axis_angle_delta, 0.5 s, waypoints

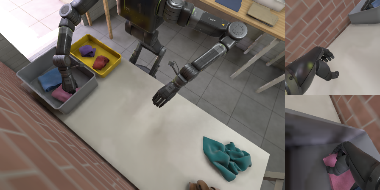R 596 -75 22, -4 -4 -100, 68 73 -6, 29, tips 15 16 124, 15 76 125, 6 43 72, -10 40 65, -21 39 58. L 364 422 172, 19 -6 -98, -94 29 -20, 50, tips 15 -15 124, 21 -79 125, 4 -80 126, -13 -79 121, -27 -82 109. Base. Camera 706 493 892, -38 -20 -90, -60 80 7

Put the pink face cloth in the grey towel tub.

right position: -0.7 -0.3 -0.3; rotation: -0.10 0.14 0.98 5.0; gripper: 0.4; thumb: 0.1 1.4 -0.2; index: 0.1 -1.2 -0.1; middle: 0.0 0.0 -0.3; ring: 0.0 0.0 -0.3; little: 0.1 0.0 -0.1
left position: 0.0 0.0 0.0; gripper: 5.0; thumb: 0.0 0.0 0.0; index: 0.0 0.1 0.0; middle: 0.0 0.0 0.0; ring: 0.0 0.1 0.0; little: 0.0 0.1 0.0
base: 0.0 0.0 0.0
